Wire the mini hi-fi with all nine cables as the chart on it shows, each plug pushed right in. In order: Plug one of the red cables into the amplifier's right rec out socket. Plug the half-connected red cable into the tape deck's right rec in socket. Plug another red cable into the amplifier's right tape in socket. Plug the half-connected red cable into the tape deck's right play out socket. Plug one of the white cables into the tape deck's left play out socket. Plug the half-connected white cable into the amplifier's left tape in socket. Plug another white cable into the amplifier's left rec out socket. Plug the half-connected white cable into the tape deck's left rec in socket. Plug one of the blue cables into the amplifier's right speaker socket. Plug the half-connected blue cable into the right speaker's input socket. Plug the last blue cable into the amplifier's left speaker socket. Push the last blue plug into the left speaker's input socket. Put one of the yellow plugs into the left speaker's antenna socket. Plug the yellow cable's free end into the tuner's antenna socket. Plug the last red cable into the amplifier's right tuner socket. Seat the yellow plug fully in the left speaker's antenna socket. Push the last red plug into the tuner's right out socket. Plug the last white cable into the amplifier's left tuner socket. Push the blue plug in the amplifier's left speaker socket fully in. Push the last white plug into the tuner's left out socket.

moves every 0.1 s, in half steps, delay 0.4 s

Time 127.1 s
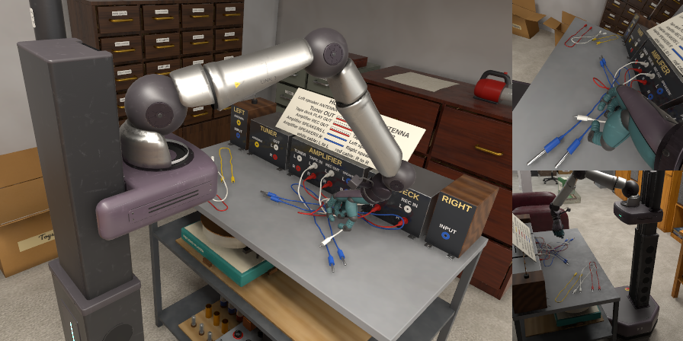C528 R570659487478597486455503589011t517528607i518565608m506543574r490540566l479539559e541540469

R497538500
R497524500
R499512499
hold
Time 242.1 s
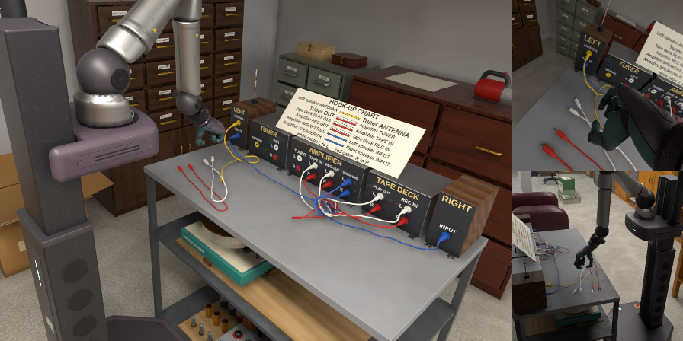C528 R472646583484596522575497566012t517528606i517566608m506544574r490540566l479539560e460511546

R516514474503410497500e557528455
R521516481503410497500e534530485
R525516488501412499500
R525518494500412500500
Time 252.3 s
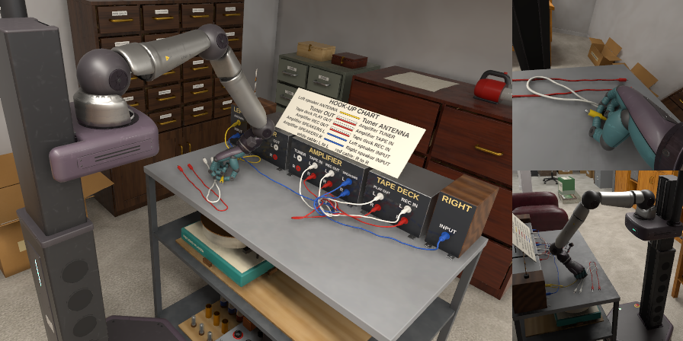C528 R486674567491596475401493510000t519535605i519556607m506543572r490540564l479539558e476555556

R490446487500534500500t500507496i501492496m500500497l500500498
R483442483500552500500m500500497r500501497l500501498
R478446479500568500500t501508496m500500497l500501498
R475454476500576500500m500501498r500501498
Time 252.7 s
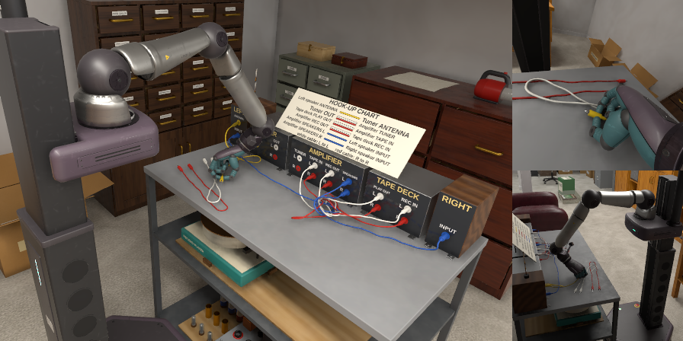C528 R486672567490596475401493511000t518535606i520555607m506544568r490540560l479539555e476553556

R475460474499582499500
R474466472499584499500m500501499r499502499l500501499e523428442
R474472472499584499500
R474476472499584499500
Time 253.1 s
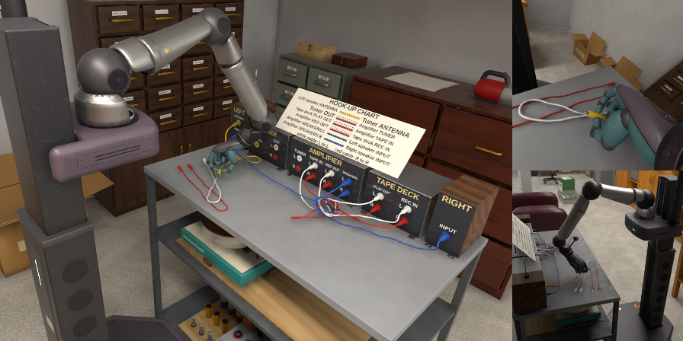C528 R484665566486596477404493529000t517535606i520555608m506544565r490541557l479540552e478542552

R475480474499586499500
R475482476500586500500
R480484478500576500500
R487490485499550501500
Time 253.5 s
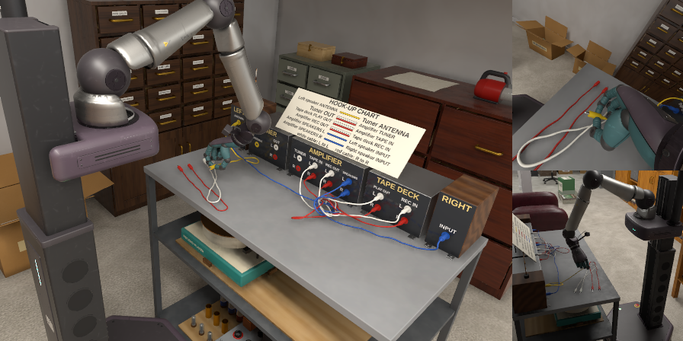C528 R479659562478596486430494571000t517535606i520555608m506545563r490543556l478541551e481530543

hold
R498498496499510499500
hold
hold
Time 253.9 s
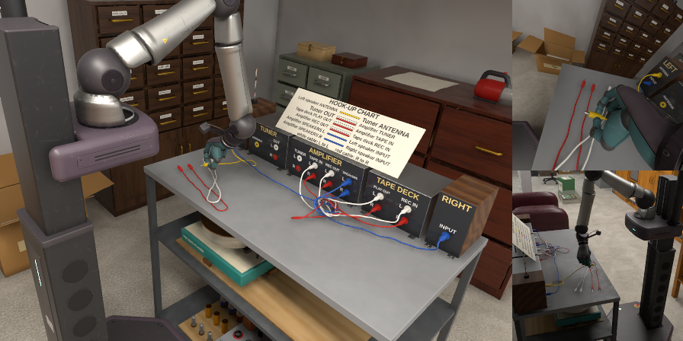C528 R476656559474596496465494593001t517535606i520555608m506545563r490543556l478541551e484522533

R499498499
hold
hold
hold
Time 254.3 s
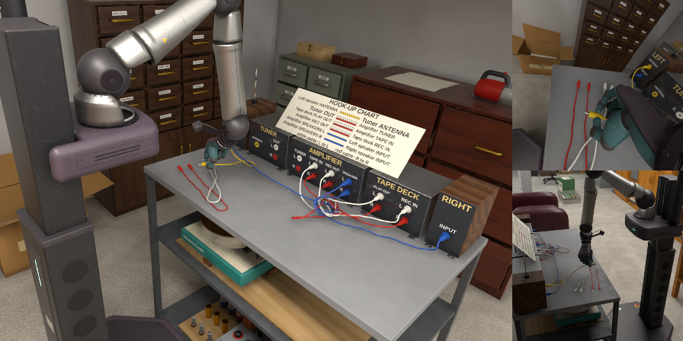C528 R475655558474596499481495598001t517535606i520555608m506545563r490543556l478541551e485521531

R497500500
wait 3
R496496499501526501500
R493492499500552500500t500508496
R492490500500574500500
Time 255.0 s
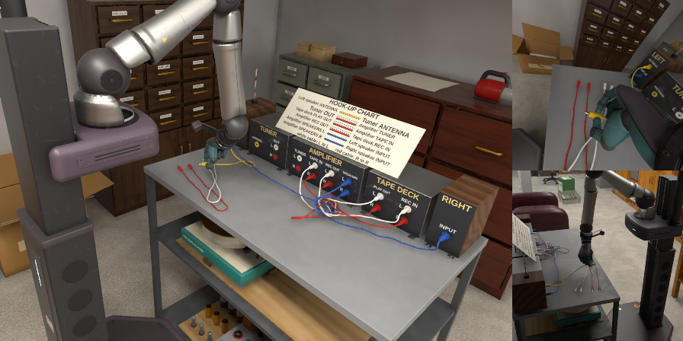C528 R475655558474597499481495598001t517535606i520555608m506545563r490543556l478541551e485521531

R494490503497582500500
R499490507497584500500
R503492514497584500500i501491495
R507494518497584500500
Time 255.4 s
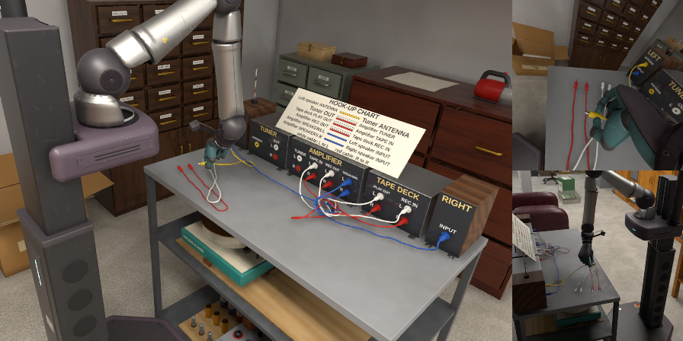C528 R474655559474596503491495599000t517535606i520555608m506545563r490543556l478541551e485520530

R513496524497586500500i500491495e452500559
R518496531497586500500t501510495i499490494e441500568
R522498538500586500500t502512494i500488493e434498572
R526498545500586500500t502513493i502486491e425496569
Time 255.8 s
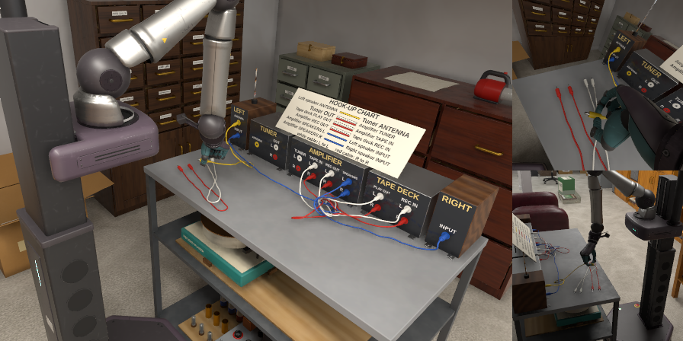C528 R474653561477596513535496593000t516535606i521555608m506545563r490543556l478541551e484518529

R529500553500586500500t502515492i503485490e418496568
R534500560500586500500t503517491i503484489
R537502566500586500500
R541502573500586500500
